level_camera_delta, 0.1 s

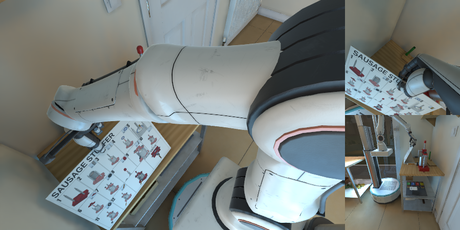R -289 598 236, 20 97 -14, -79 24 56, 0, tips 21 55 176, 33 76 177, 9 75 178, -14 57 89, -30 57 79. Base. Camera 1614, -4 86 52, 100 5 0

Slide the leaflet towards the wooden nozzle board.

R500499500500500500501t501510497i499497499m500493497r499500496l501501497
